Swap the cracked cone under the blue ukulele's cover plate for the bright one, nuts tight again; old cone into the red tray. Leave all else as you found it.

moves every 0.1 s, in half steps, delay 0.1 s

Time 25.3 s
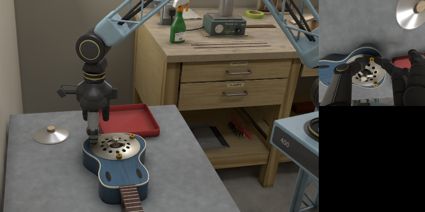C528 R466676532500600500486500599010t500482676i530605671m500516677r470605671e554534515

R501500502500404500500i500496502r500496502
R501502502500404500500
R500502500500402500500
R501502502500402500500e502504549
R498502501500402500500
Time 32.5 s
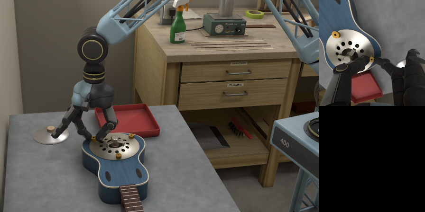C528 R466676532500600500401500511011t500482675i530606672m500516677r470601673e556534532

R500500500500404500500
R500502500500404500500
R502500499501402502500
R502500499501402502500
R500500500500402500500
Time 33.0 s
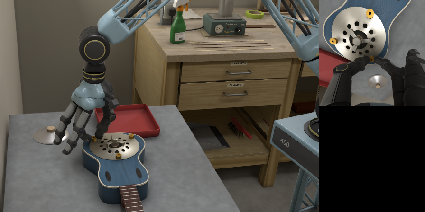C528 R466676532500600500429500430011t500482675i530606672m500516678r470601673e556536543

R500500500500402500500e500516549
R500500500500406500500
R502500499500416500500
R500502500500430500500
R500500500500458500500t500504499r500499501
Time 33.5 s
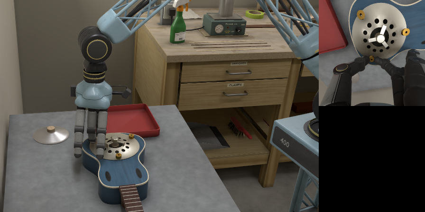C528 R466676532500600500505500400010t500482675i530606672m500516678r470601673e557539554

R500500500500484500500
hold
hold
Rt500503499i500504497m500495499
R500498500t500501500i500502499m500498500
Rt500499500i500501500m500501500
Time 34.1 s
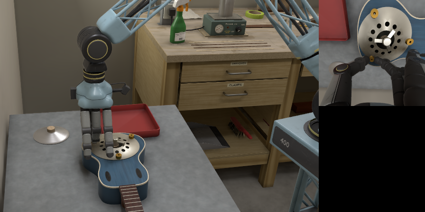C528 R466676532500600500524500403010t500482675i530606672m500516678r470600674e557540556

R500500500500504500500
R500500500500526500500t500499500m500501499
R502498499500552500500t500498500i500499501
R502498499500576500500t500497500i500500501m500503500r500502499
R500500500500590500500t500497500e499488463
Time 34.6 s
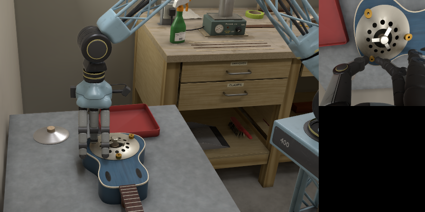C528 R466676532500600500506500400014t500480676i530606672m500518677r470600674e557539554

R498500501500598500500i500507495r500509495
R500500500500600500500i500509494r500515490
R499498498500600500500t500499500i500514489r500516489
R500498500499600498500i500512491r500514490
R498498501499600498500i500508494r500510493
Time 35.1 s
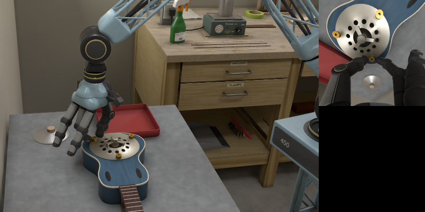C528 R466676532500600500428500431019t500478676i530612668m500520678r470614665e557535543

R500496500500600500500i500505496
R502498499500598500500i500505495r500502498e501492465
R502500501500598500500i500505495r500502498
R501502502500600500500
R499500498500600500500i500503497
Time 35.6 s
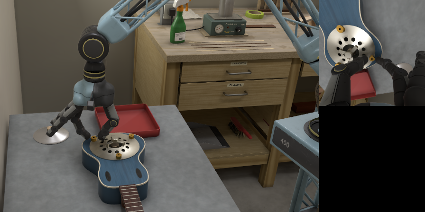C528 R466675532500600500401500513020t500477676i530621660m500520678r470622659e556534532

R499500498500600500500
R501502502499600498500
R500502500499600498500
R500502500500598500500r500503497
R500502500500598500500e497502466
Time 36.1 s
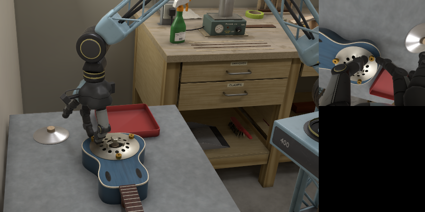C528 R466676532501600500450500586020t500477676i530624657m500520678r470622659e555533521

R500502500500600500500
R500500500500600500500r500504496
R502500499500598500500r500504496
R502500499499596498500
R500502500499578498500
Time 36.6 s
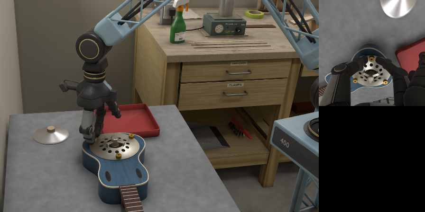C528 R466676532500600500536500593020t500477676i530624657m500520678r470622659e554534511

R500502500500556500500t500502500m500499500r500503497
R500500500500530500500t500505500m500496500
Rr500503497
Rt500504500m500496500
Rt500502499i500499502m500497499r500502498
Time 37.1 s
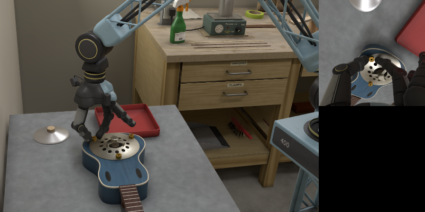C528 R466676532500600499573500569014t500480676i530624657m500518678r470621660e553535505

Rt500503498i500496504m500494497r500499501
Ri500493506r500495504
Rt500506498i500493506m500493498r500494505
R500498500502496499500i500492506r500494504
R500500500502478499500i500492506r500495504
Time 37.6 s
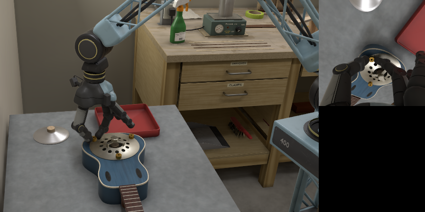C528 R466676532500600499572500569012t500481675i530619662m500516677r470617664e553535505

R501500502500456500500i500492506r500496503
R501500502500432500500i500492505r500495503
R501500502501416502500i500493504r500499501e505492542
R500500500501408502500
R500500500500408500500i500495503
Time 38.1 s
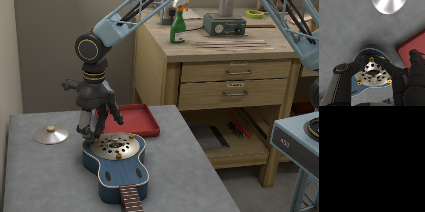C528 R466676532500600500535500594011t500482675i530606671m500516678r470607671e554534510

R500502500500408500500i500495503
R500500500500408500500
R500500500500408500500
R500500500500408500500
R500500500500408500500
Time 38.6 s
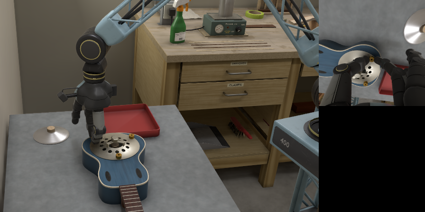C528 R466676532500600500454500589011t500482675i530601674m500516678r470610669e555534520

R500500500500408500500e504500547
R500500500500408500500
R501500502498408501500
R500500500498408501500
R500500500501408502500
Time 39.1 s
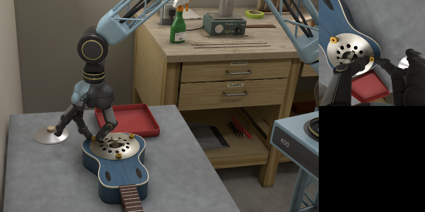C528 R466676532500600500403500525011t500482675i530600674m500516678r470610669e556534531

R500500500501408502500
R500500500500408500500
R500500500500408500500
R500500500500408500500
R500500500501408502500
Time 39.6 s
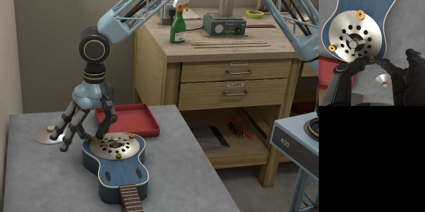C528 R466676532500600500416500445011t500482675i530600674m500516678r470610669e556535540

R500500500500410500500e501512545
R500500500500418500500
R500500500500430500500t500503499m500495498r500501499
R499500498500444500500t500501500m500498500r500501500
R500502500500454500500t500499500m500501500
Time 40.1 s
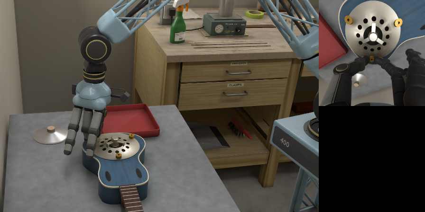C528 R466676532500600500477500403011t500482675i530600674m500516678r470610669e557538550

R500504500500462500500r500501499
R502504499501470502500t500499500m500501500
R500502500501484502500t500499500m500501500
R499500498500494500500t500498500m500502500
hold
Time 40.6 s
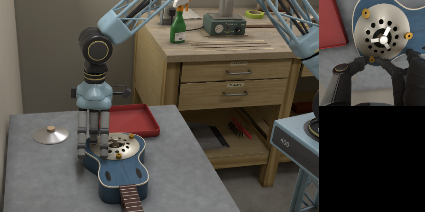C528 R466677532500600500508500400014t500480676i530600674m500518678r470610669e557539554

Rt500498500
R500500500t500501500i500524483m500498500r500515488
R500500500500492500500t500505500m500495500
R500500500500482500500m500495500
R500500500500478500500t500499500m500495500
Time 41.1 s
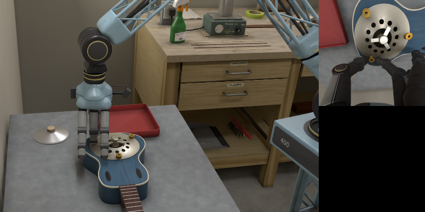C528 R466677532500600500511500401015t500480676i530618663m500518678r470620661e557539554

R500500500500480500500t500502499i500501499m500496498r500500499
R500500500500488500500t500505498i500494505m500492497r500494505
Ri500493506m500493497r500493506
Rt500506498i500492506m500493497r500492506
Ri500492506r500492506
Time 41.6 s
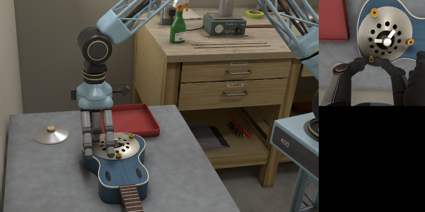C528 R466677532500600500524500403012t500480676i530620661m500516678r470620661e557540556

Ri500492506r500492506
Ri500492505r500492505
R500496500i500492505r500492505
R500494500i500493504r500492505
R500494500i500493504r500493504
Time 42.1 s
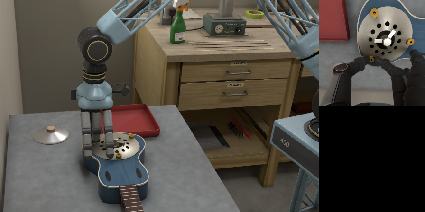C528 R466677532500600500524500403012t500481676i530607670m500516678r470607670e557540556

R500494500
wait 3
Rt500503499m500495498
Rt500501500m500498500
Rt500499500m500501500
hold
Rt500499500m500501500
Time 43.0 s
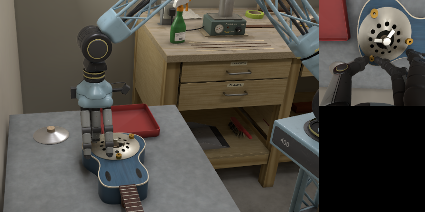C528 R466676532500600500524500403013t500481676i530601673m500517678r470601673e557540556

Rt500498500m500501500
Rt500496500m500503500
Rt500497500
Ri500507496r500507496
Ri500515491r500514491
Ri500518488m500501500r500518488
Ri500515489r500515489
